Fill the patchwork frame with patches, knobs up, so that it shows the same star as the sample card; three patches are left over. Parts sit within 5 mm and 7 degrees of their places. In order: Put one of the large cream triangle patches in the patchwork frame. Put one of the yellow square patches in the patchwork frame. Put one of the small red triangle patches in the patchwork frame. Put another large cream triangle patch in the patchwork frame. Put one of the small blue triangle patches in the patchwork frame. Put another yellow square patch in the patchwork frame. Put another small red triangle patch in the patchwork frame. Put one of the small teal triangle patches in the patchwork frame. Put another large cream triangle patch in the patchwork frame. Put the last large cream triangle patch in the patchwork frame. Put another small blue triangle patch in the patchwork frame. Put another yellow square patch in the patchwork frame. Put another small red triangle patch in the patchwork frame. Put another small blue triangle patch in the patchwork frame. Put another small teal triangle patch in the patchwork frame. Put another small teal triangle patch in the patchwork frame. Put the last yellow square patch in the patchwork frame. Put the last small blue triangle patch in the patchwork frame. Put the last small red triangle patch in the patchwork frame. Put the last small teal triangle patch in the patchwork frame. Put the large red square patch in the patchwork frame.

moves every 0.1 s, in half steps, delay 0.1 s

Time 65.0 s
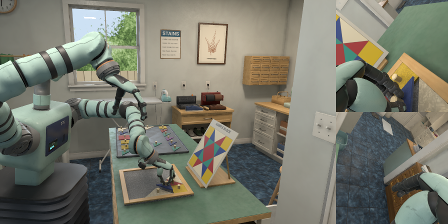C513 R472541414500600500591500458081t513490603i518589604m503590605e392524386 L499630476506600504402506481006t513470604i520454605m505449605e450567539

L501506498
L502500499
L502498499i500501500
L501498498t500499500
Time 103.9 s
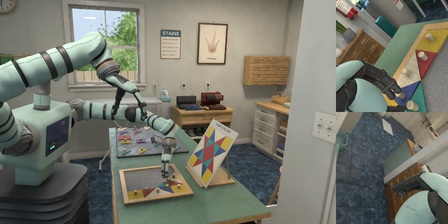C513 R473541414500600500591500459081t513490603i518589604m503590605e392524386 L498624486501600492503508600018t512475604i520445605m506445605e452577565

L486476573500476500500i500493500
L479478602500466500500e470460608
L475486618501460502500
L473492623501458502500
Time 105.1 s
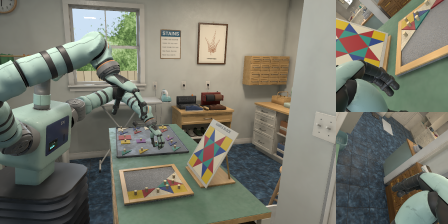C513 R472541414500600500591500459081t513490603i518589604m503590605e392524386 L485620558505600497425506566033t512483604i520438605m506438605e416556620

L476498622501456502500
L476498620501456502500
L478496621501458502500
L476496620501458502500
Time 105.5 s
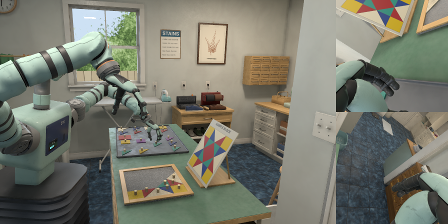C513 R472541414500600500591500459081t513490603i518589604m503590605e392524386 L480620585504600499408504538033t512483604i520438605m506438605e398553628

L476498620502458501500
L476498620502458501500
L476496620501456502500
L477496618501456502500
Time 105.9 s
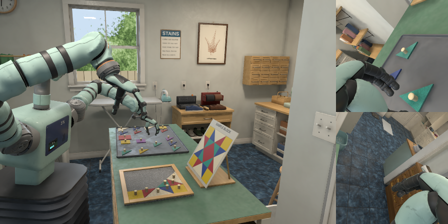C513 R472541414500600500591500459081t513490603i518589604m503590605e392524386 L475620612503600500400503506033t512483604i520438605m506438605e385550630

L477496618501458502500
L476496620500458500500
L476496620502456501500
L476498620501456502500
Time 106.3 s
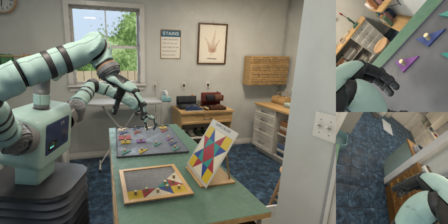C513 R472541414500600500591500459081t513490603i518589604m503590605e392524386 L470620639502600500404502473033t512483604i520438605m506438605e379548630

L476498620499458502500
L476496620500458500500
L476496620502456501500
L479496619502456501500
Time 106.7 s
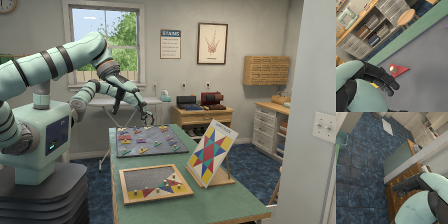C513 R472541414500600500591500459081t513490603i518589604m503590605e392524386 L465620666501600500418500443033t512483604i520438605m506438605e380549630

L479498617502458501500
L480500609502462501500
L484502581502472501500
L490500549502482501500
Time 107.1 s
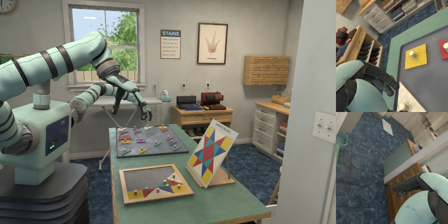C513 R473541414500600500591500459081t513490603i518589604m503590605e392524386 L461620691500600499438499421033t512483604i520438605m506438605e388554630

L495498524502490501500
hold
hold
hold
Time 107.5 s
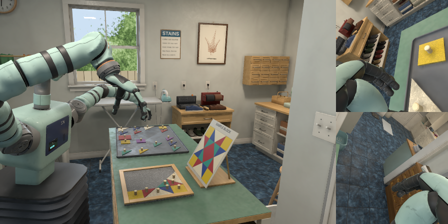C513 R472541414500600500591500459081t513490603i518589604m503590605e392524386 L460621696500600500443500418033t512483604i520438605m506438605e392557630

hold
hold
L501496496
L502496494
L499496496
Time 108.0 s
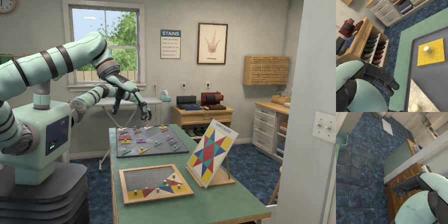C513 R472541414500600500591500458081t513490603i518589604m503590605e392524386 L460621696500600500443500418033t512483604i520438605m506438605e393557630

hold
hold
L496518499t500496501i500505500m500505500
L496542499
L498544499t500495500i500505500m500505500
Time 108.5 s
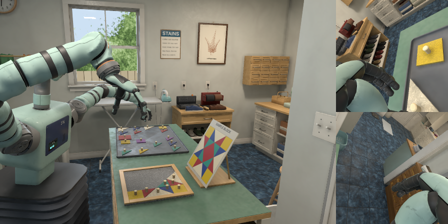C513 R472541414500600500591500459081t513490603i518589604m503590605e392524386 L460623695500600500443500418032t512483604i520438605m506439605e393558630

L496536499t500494500i500505500m500506500
L497526497t500494500i500505500m500505500
L497516497i500505500m500506500
Lt500495500i500506500m500506500
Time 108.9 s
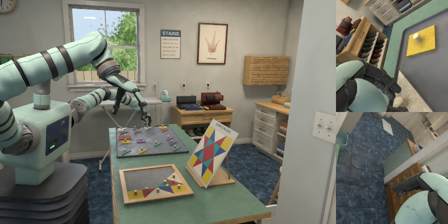C513 R473541414500600500591500459081t513490603i518589604m503590605e392524386 L460632696500600500443500418018t512476605i520445606m506446606e395561630

L499498498t500495500i500506500m500506500
Lt500494500i500505500
Lt500498499i500501499m499501499
Lt500498499i500501499m499501499
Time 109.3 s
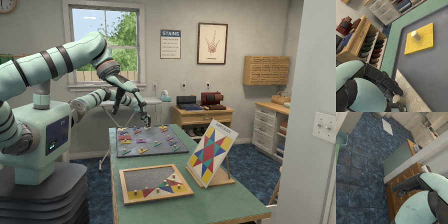C513 R472541414500600500591500459081t513490603i518589604m503590605e392524386 L460633695500600500443500418007t512471605i520451606m506452606e396562630

L498492499
L498478499
L497462497
L497446497
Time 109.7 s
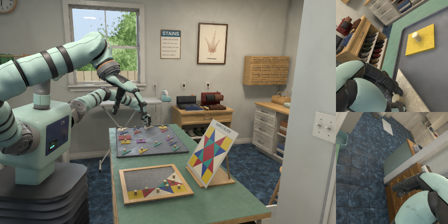C513 R473541414500600500591500459081t513490603i518589604m503590605e392524386 L460632696500600500443500418006t512470604i520451605m505453605e395561630

L499440498
L497460497
hold
hold
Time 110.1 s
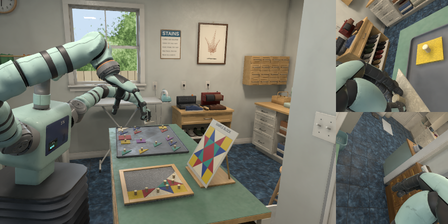C513 R472541414500600500591500458081t513490603i518589604m503590605e392524386 L460622695500600500443500418006t512470604i520451605m505453605e392557630

Lt501499500
L499494496
L505488483500504500500
L515482463500512500500
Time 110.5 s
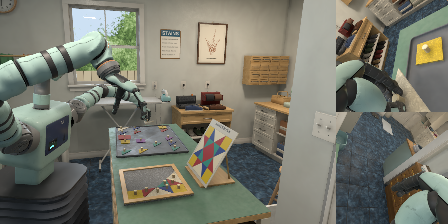C513 R473541414500600500591500458081t513490603i518589604m503590605e392524386 L460622695500600500443500418006t513471604i520451605m505453605e392557630

L530480432501520498500
L540480401501530498500
L544484388500536500500
L544492381500536500500
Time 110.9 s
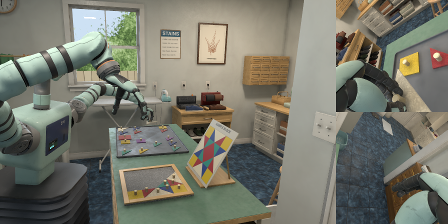C513 R472541414500600500591500458081t513490603i518589604m503590605e392524386 L467619681500600501431501427006t513471605i520451605m505453605e388553630

L541498378500538500500
L537498377500538500500
L535496377498538499500
L531496376498538499500
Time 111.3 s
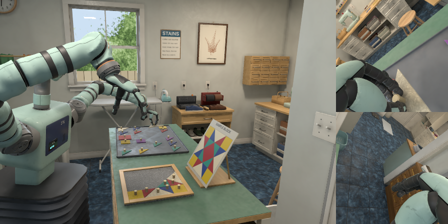C513 R473541414500600500591500458081t513490603i518589604m503590605e392524386 L476618655500600502414501449006t513471605i520451605m505453605e386551630

L528498373498540499500
L524498372498540499500
L519496372498540499500
L515496373498540499500
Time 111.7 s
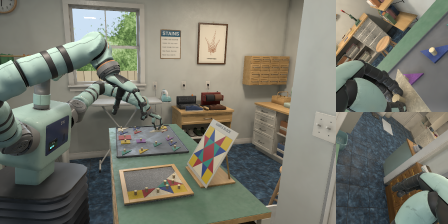C513 R472541414500600500591500458081t513490603i518589604m503590605e392524386 L483618628501600502403502477006t513471605i520451605m505453605e389552630

L511498372498540499500
L509498372500540500500t500499500e542508491
L505498371500540500500
L502496370498540499500
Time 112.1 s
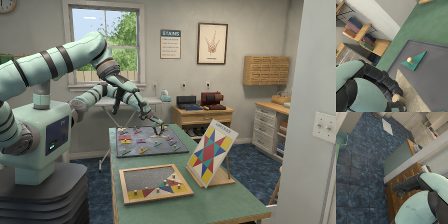C513 R472541414500600500591500458081t513490603i518589604m503590605e392524386 L486618600502600501400502507006t513471605i520451605m505453605e396554629

L494498374498540499500
L490496373498540499500
L486496373498540499500
L483498375498538499500
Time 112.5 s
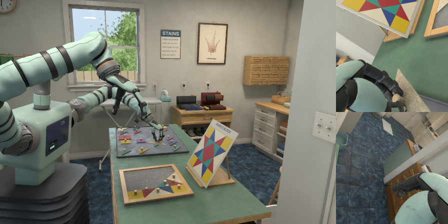C513 R473541414500600500591500458081t513490603i518589604m503590605e392524386 L486618575503600501406502533006t513471605i520451605m505453605e407557625

L479498376498538499500e562512465
L477496377498540499500
L473496376498538499500
L468498377498538499500
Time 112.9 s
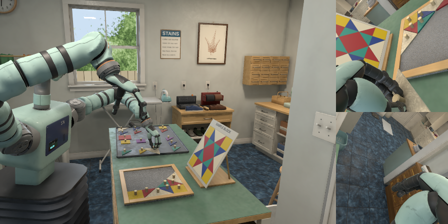C513 R473541414500600500591500458081t513490603i518589604m503590605e392524386 L482618544503600499422503563006t513471605i520451605m505453605e421560618

L465498380498538499500
L463496381498538499500
L459496380499538498500
L454500383499536498500
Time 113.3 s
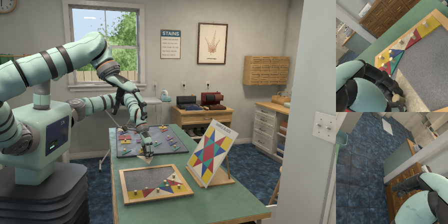C513 R472541414500600500591500458081t513490603i518589604m503590605e392524386 L474618516503600498444503583006t513471605i520451605m505453605e435563605

L454516391498534499500e550518419
L457528403498530499500e541526420
L468530431498522499500
L480526461498514499500
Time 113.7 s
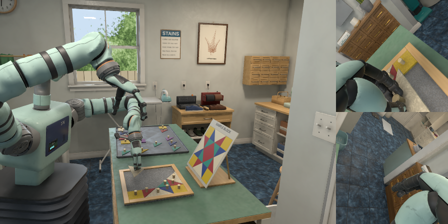C513 R472541414500600500591500458081t513490603i518589604m503590605e392524386 L465622492503600498467503594006t513471605i520451605m505453605e446568587

L490514485
hold
hold
hold
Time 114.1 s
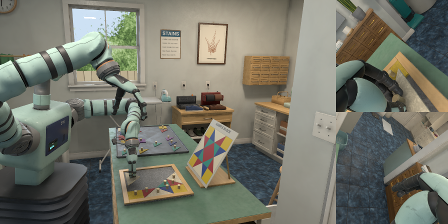C513 R472541414500600500591500459081t513490603i518589604m503590605e392524386 L462626486503600497473504596006t513471605i520451605m505453605e448571582

L498498501
hold
L498506501502500501500
L499522502503502503500
L499528502
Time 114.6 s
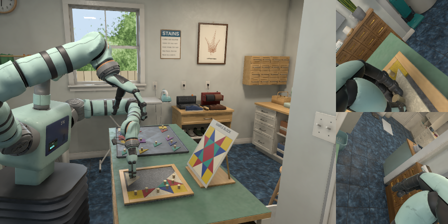C513 R472541414500600500591500458081t513490603i518589604m503590605e392524386 L462626486503600497473503596006t513471605i520451605m505453605e448571582

L497524503501500502500
L497516503
L496506501
L494502498
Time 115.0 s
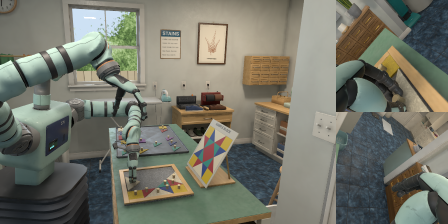C513 R473541414500600500591500459081t513490603i518589604m503590605e392524386 L462632486501600499474501596006t513471605i520451605m505453605e448575581

L492500498
hold
L496498501
hold
